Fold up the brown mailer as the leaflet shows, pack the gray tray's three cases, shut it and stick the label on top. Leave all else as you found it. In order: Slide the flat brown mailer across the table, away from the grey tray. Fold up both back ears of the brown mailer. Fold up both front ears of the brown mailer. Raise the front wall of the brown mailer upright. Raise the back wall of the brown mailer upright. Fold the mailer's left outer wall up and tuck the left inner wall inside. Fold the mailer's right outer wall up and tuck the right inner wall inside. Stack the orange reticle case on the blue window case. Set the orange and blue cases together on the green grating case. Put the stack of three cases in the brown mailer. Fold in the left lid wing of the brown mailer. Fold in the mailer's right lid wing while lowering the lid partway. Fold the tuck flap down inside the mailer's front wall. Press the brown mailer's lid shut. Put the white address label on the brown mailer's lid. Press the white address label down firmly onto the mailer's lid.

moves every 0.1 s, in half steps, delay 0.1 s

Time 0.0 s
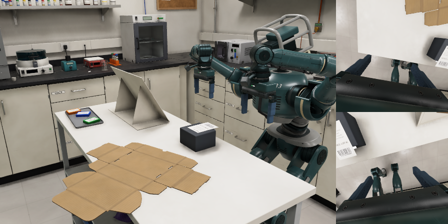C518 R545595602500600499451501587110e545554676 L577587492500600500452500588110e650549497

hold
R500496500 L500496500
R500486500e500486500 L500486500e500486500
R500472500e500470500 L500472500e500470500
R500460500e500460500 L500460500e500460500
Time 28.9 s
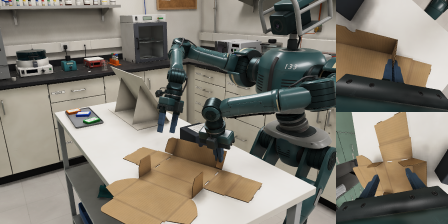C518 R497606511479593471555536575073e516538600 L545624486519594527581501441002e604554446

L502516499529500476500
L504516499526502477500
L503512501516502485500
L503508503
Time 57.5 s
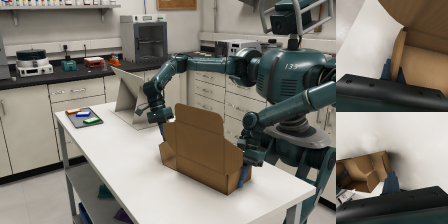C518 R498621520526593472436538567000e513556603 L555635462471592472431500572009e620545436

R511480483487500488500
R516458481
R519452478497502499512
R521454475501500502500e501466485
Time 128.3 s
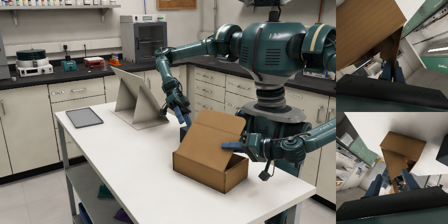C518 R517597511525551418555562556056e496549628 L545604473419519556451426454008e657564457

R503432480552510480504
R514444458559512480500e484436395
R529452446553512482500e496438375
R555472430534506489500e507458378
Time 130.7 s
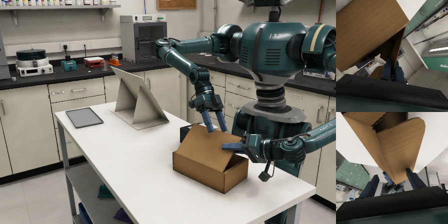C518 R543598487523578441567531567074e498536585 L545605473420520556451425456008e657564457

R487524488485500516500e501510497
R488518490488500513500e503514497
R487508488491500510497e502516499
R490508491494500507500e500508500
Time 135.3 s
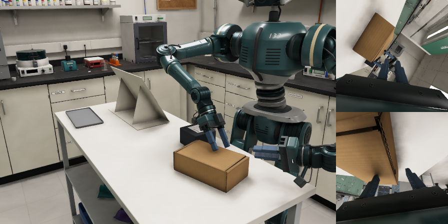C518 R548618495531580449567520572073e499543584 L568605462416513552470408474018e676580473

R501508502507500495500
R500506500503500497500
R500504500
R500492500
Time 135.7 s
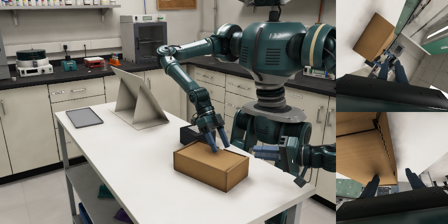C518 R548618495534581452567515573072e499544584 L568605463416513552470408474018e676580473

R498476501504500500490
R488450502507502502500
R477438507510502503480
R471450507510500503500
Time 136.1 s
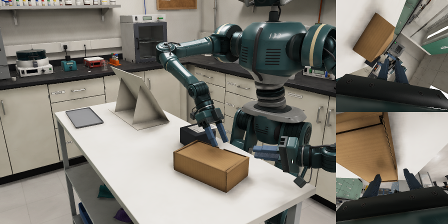C518 R546611496533583455568513573058e499541584 L568605462416513552470408474018e676580473

R467472508512500504484
R465484509512502504500
R467486508512500504484
R467488510512500504500
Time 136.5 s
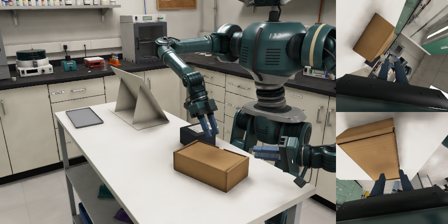C518 R539604498531587462568508573033e498535586 L568605462416513552470408474018e676580473

R467488508512502504483
R465488509515502505500
R466488511515500505483
R467488510512500504500
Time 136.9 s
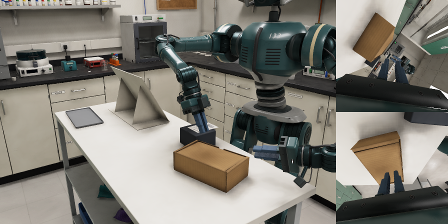C518 R532602500527592471568503573008e498533586 L568605462416513552470408474018e676580473

R469488508510500505500
R481492505508500503500
Re502490495
hold
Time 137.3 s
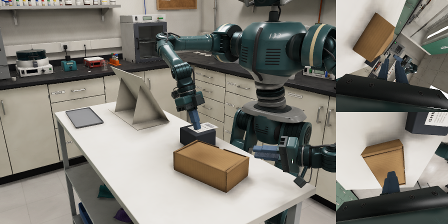C518 R527599501525594477568500574000e498530585 L568605462416513552470408474018e676580473

hold
R511484547501522470510
R523468594505542438500
R526474619506550425500
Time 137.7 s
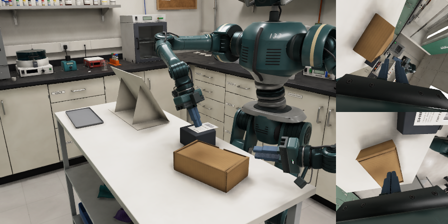C518 R528597508537590475575488565005e496530590 L568605462416513552470408474018e676580473

R527490622506554421505 L499494503499498496497
R526496620508556418500 L494466507501490480500
R524494619506554421506 L487442516505484462500
R519494606505548430500 L484458521506480453497
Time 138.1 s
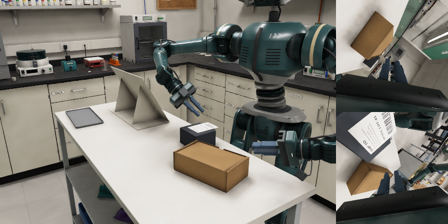C518 R533595534568559457573440533018e495541626 L567600464415521548462412471015e679577471

R514496593506542436500 L485490523506476448500
R510496584505538440505 L487506522507474446497
R508498583504538443500 L487506522508474448500
R507498581505536445500 L487506522508476448500
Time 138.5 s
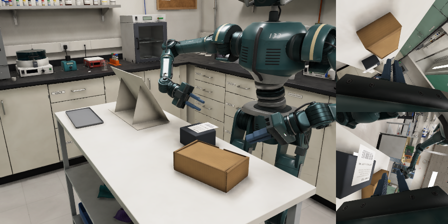C518 R536594555571526435543410510025e506544654 L563597469422552536437434459008e680561463

R506512579506534447503 L488508524509474443500
R505546575504534447500 L486510526509470434500e418490471
R502562563503530456500 L487508533509466426492
R499540532502516478500 L487504533508464424500
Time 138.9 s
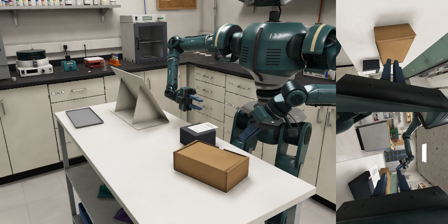C518 R537601572557503418505400500028e514541665 L560599475447580527425470441003e668557457

L492500529508468435500
L497500516504482464500
hold
hold
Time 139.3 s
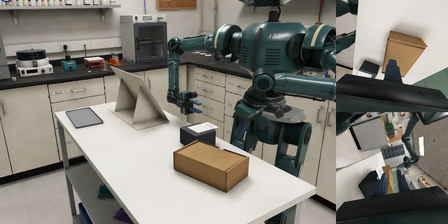C518 R536604575554500416500400499028e514542665 L558599480475594523431500427000e646556454

hold
R500532494500498500500
R503560486e474546459
R511562472500498500500
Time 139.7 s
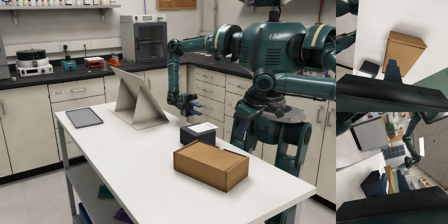C518 R537608574554500416500400499028e513544663 L559599480475594523431499428000e646556454

R519548461
R527528458
R528508460
R521502466
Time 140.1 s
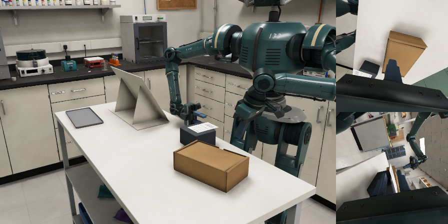C518 R541617565555500416500400500028e508554654 L559599480475594523431499428000e646556454

R516500475
hold
hold
R500500500
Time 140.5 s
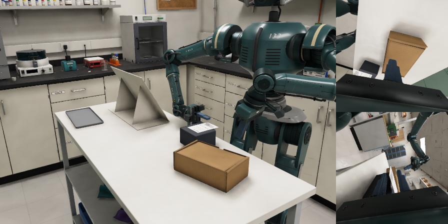C518 R544617561555500416500400500028e508557652 L559599480475594523431499428000e646556454

R500500500500500500484
hold
hold
hold
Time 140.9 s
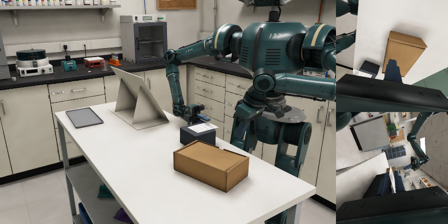C518 R544617561555500416500400500012e508557652 L559599480475594523431499428000e646556454

R500500500500500500488
hold
hold
hold
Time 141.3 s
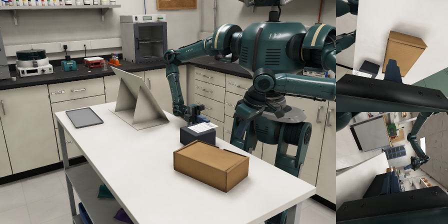C518 R544617561555500416500400499000e508557652 L559599480475594523431499428000e646556454

hold
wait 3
R500496500
R500490500501500497500
R500482500508500486500
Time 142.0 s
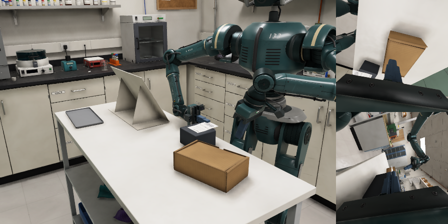C518 R544617561555500416500400500000e508557652 L559599480475594523431499428000e646556454

R500476500514500475500
R500470500515500473500
R500464500514500475500
R499460498512500481500
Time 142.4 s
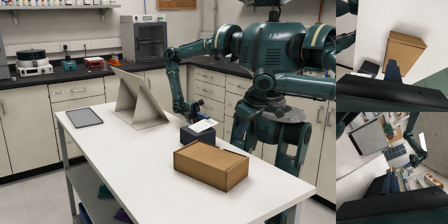C518 R544611561555499416485402491000e508553654 L559599480475594523431499428000e646556454

R499456498510500486500
R500454500
R500458500499500503500
R500476500
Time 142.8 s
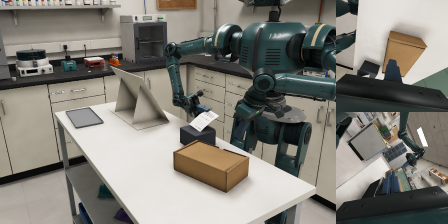C518 R544602561555499416474405484000e509548658 L559599480475594523431499428000e646556454

R500492500
R500498500498500501500
hold
hold
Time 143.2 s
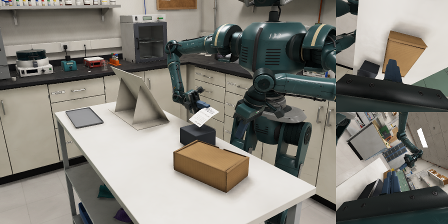C518 R544599561555500416476404485000e510546660 L559599480475594523431499428000e646556454

R511492466494498507500 L483494500487524499500
R523482431490498514500e474520460 L464488501470546499500
R519482416491496516500 L456488502463554499500
R509486415490494514500 L458486501463554499500
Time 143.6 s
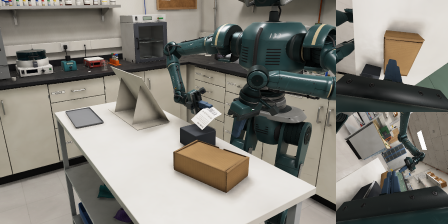C518 R547597553556499417482402489000e508548655 L555598480479596517420493441000e639554454

R498490415492492512500 L460484500463554499500
R487494415495490508500 L457484499465554498500
R478500419497488508500 L455486500465554498500
R474502420496488506500 L455484500464554501500
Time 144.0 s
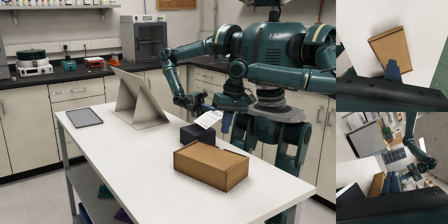C518 R547594534561499421491401494000e501554640 L545595480483599497403483482000e625549456

R474502420496488506500e479506412 L456482502466554500500
R473502418496488506500e484502406 L456482502465554498500
R472506421496488506500 L455484500465552498500
R475514422496488506500 L454482502464554501500
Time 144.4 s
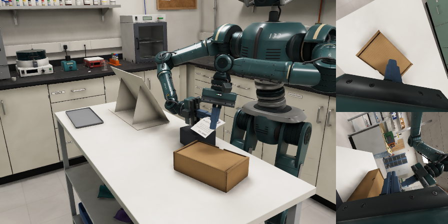C518 R542594516569499427496400497000e497556620 L535591481479595479405485528000e615543460

R478530431498490505500 L452482503464556501500
R483546449497492503500 L456482504468550499500
R489536472 L471488502480530499500
R496512491 L490496502494510500500
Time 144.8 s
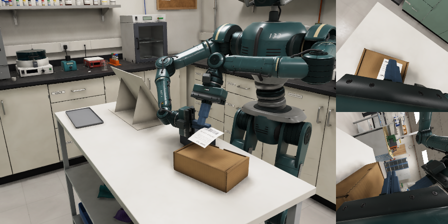C518 R537600501575500434499400500000e499561602 L525587481467588465424498565000e608538463

R500500500501500502500
hold
hold
hold
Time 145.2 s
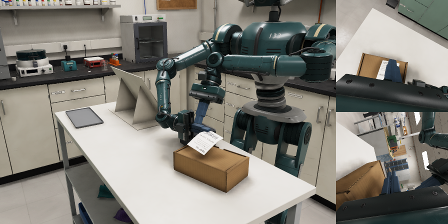C518 R537602500575500434500400500000e499562600 L524586481466587464427500569000e608538463

hold
R499518503 L499530503
R499534503500498500500 L497560503
R499536503 L499570503
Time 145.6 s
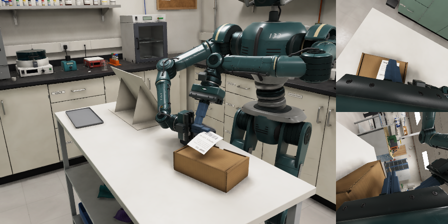C518 R536603500575500434500400500000e499562600 L524589482466587464427500569000e608539463

R498528501501500497500 L500566500
R500522500510500492500 L501560502
R500516500516500485500 L501556502
R500512500519500482500 L500548500
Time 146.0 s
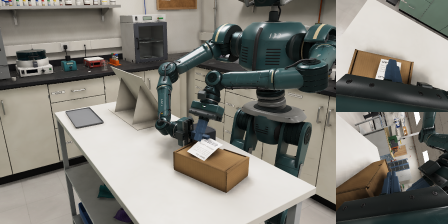C518 R536610501576500435497400497000e502566597 L524604482466587464427500569000e607546464

R502510499519500482500 L500544500
R500504500511500489500e499494492 L500536500
L499530498
L500526500
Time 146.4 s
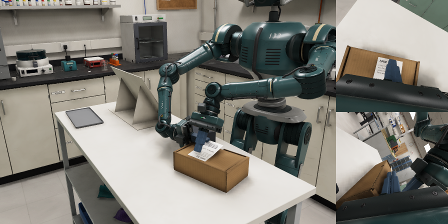C518 R536612501576499435486402485000e502567596 L523614482466587464427500569000e607551466

L501520502
L500512500
R500500500500500500513 L500514500
R500496500
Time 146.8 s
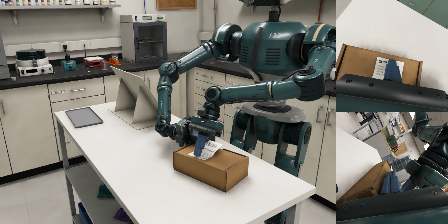C518 R536612501576499435486402485000e502566595 L524617482465586463427500568000e607553466

R499492498
R500496500
hold
hold
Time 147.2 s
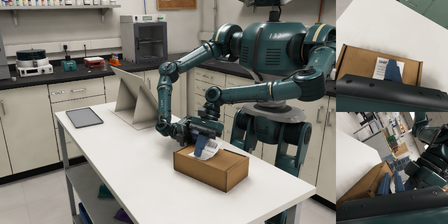C518 R537610501576499435486402485013e502565596 L524617482465586463427500568000e607553466

hold
hold
hold
hold
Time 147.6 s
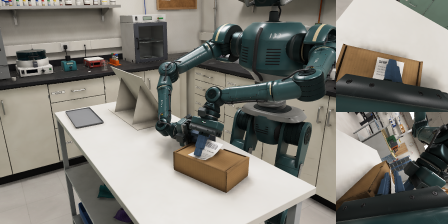C518 R536610501576499435486402485013e501565596 L524617482465586463427500568000e607553466

R497502497
hold
hold
hold
R491502505
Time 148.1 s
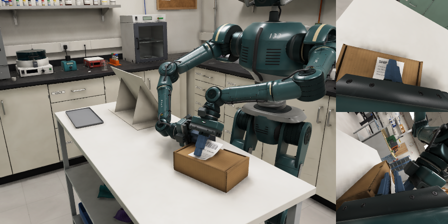C518 R536610501576499435486402485013e502566596 L524617482465586463427500568000e607553466

R483502513
R477502517
R474500521
R469500525
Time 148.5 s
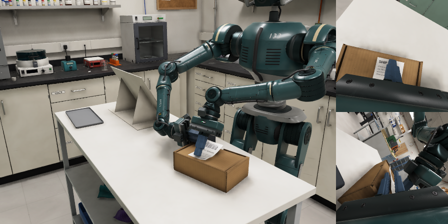C518 R534611503576499435486402485013e501565597 L524617482465586463427500568000e607553466

R468498529502500499513 L503512501
R481484539 L510500509
R496466551500500500526 L520490520
R506452555 L529490532
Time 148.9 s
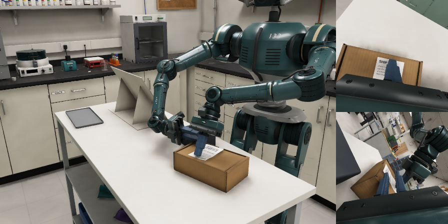C518 R528609510575500434486402484022e499563604 L524617483466586463427500569000e607553466

R509444552500500500519 L532500535
R511442545e489456556 L523516521
R511440541499498498512e493456550 L508524505
R512436536 L500516500
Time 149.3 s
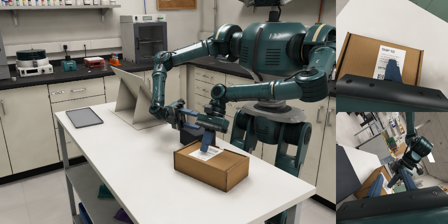C518 R529597521575500434486402484050e496554618 L530617489466587464427500569000e609553465

R510440533
R504464518500500500500
hold
hold
